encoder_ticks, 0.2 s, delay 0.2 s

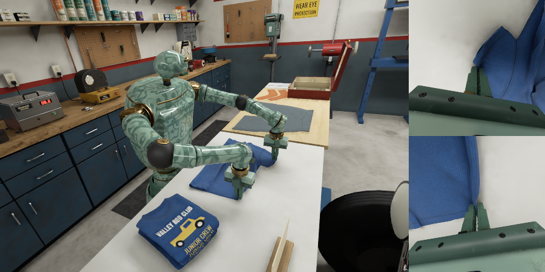R joints 101 35 -104 88 -116 91 -63, 562 -188 14, -4 0 -100, 100 -1 -4, 6. L joints 88 20 -79 64 108 -106 -14, 639 144 15, 1 -1 -100, -100 0 -1, 3. Torso joints 237. Base. Camera 790 -806 631, -46 77 -45, 88 47 -8
3202,2441,860,3054,730,3079,1334,6,3045,2273,1149,2772,3280,838,1893,3,237,0,0,2048

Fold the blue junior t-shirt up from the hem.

3202,2444,859,3061,729,3079,1338,7,3045,2277,1148,2783,3282,835,1900,0,237,0,0,2048
